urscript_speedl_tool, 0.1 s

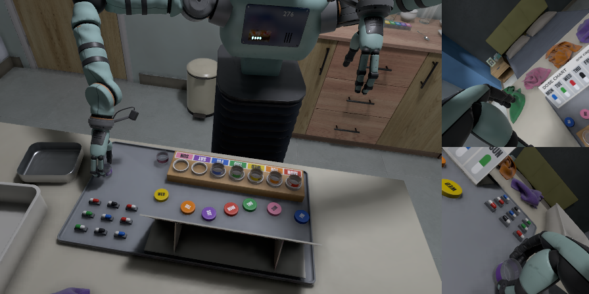R -276 684 590, 0 100 0, -15 0 -99, 34, tips 13 18 104, 18 63 105, 3 65 105. L 300 330 569, 0 100 0, 0 0 100, 81, tips 13 10 103, 18 -89 104, 3 -90 105. Base. Camera 721, 5 70 71, 100 -7 0

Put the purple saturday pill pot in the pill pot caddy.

speedl(in_tool([0.000, 0.000, 0.000, 0.00, 0.00, 0.00]), a=5) # right
rq_move(171) # right
set_thumb([0.000, 0.013, -0.003]) # right
set_index([0.000, -0.018, -0.001]) # right
set_middle([0.000, -0.015, 0.000]) # right
speedl(in_tool([0.000, 0.000, 0.000, 0.00, 0.00, 0.00]), a=5) # left
rq_move(0) # left
set_thumb([0.000, 0.000, 0.000]) # left
set_index([0.000, 0.000, 0.000]) # left
set_middle([0.000, 0.000, 0.000]) # left
set_base([0.000, 0.000, 0.00])
